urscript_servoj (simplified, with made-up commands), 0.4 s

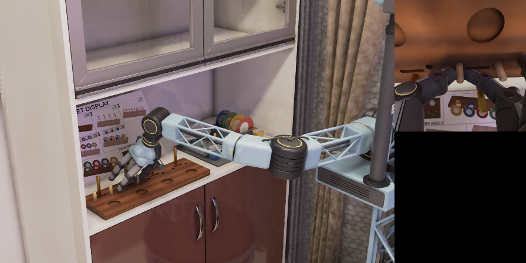R joints -92 88 -97 69 83 73 -65, 610 729 55, 43 5 -90, 1 100 6, 11, tips 0 -19 175, 30 95 176, 0 16 178, -30 95 177. Torso joints 464. Camera -949 1700 970, 72 -58 -37, -63 -77 -1
servoj([-1.6058, 1.5289, -1.6877, 1.2108, 1.4492, 1.2675, -1.1424])
rq_move(237)
set_thumb([0.000, -0.019, 0.175])
set_index([0.030, 0.095, 0.176])
set_middle([0.000, 0.016, 0.178])
set_ring([-0.030, 0.095, 0.177])
set_torso([0.464])

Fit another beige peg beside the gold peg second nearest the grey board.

servoj([-1.6074, 1.5291, -1.6928, 1.2131, 1.4515, 1.2720, -1.1436])
rq_move(217)
set_thumb([0.000, -0.023, 0.175])
set_index([0.030, 0.121, 0.160])
set_middle([0.000, 0.022, 0.178])
set_ring([-0.030, 0.120, 0.161])
